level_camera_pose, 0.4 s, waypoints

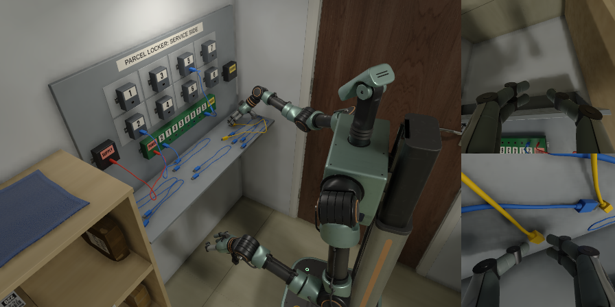R -42 1005 1545, -68 74 -2, -37 -37 -85, 26, tips 0 -22 144, 12 21 147, -12 20 147. L -126 1091 802, -57 59 57, -77 -14 -63, 26, tips 0 22 145, 12 -22 147, -12 -21 146. Base. Camera 1849, -3 62 78, 100 5 0
R490751636432574498463463415026t500500500i500500500m500500500 L468773450443559557423486437026t500500500i500500500m500500500 B500500500

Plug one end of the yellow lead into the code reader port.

R492745635433574497462463415033t500496502m500501500 L468773451
